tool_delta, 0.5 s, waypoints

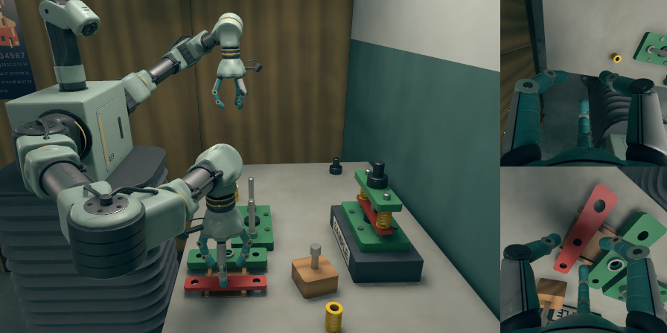R -68 508 660, 0 100 -1, 0 1 100, 62, tips 0 -47 147, 31 18 147, -31 18 147. L -65 273 1223, 0 100 -1, 65 -1 -76, 56, tips 0 36 146, 31 -18 146, -31 -18 146. Base. Camera 563, -1 38 92, 100 3 0

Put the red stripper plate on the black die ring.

R499500529499500500499t500500500i500500500m500500500 L500500500500500500501t500499500i500500500m500500500 B500500500
